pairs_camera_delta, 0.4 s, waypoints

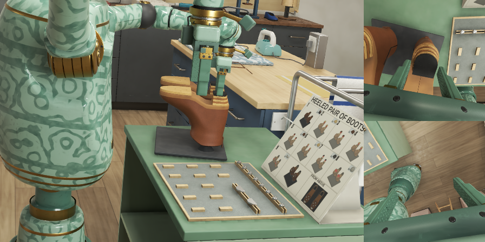R 35 -80 1243, -10 95 28, 8 29 -95, 110. L 128 -107 2080, -11 95 28, 2 29 -96, 54. Base. Camera 702, 10 -95 -28

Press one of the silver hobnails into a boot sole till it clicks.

R: position x=+0 y=+0 z=+0 | L: position x=+3 y=-25 z=-7 rotation rx=-0.1 ry=-0.4 rz=-0.3 | base forward=+0 left=-1 turn_left=-0.1
